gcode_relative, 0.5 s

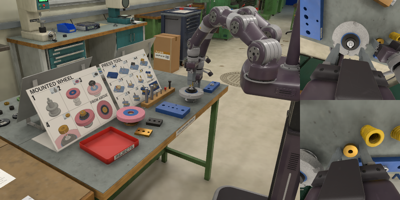R 450 -290 12, 0 0 -100, 3 -100 0, 56. L 446 -137 132, 0 1 -100, 2 -100 -1, 62. Base. Camera 31 1370 711, 38 -83 -42, -91 -42 0

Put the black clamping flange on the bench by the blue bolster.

T1 G91 G1 X-0.4 Y-0.6 Z29.1 A0.0 B0.0 C0.0 S56.1
T2 G91 G1 X-1.9 Y-1.9 Z-29.6 A-0.4 B-0.1 C0.0 S61.8
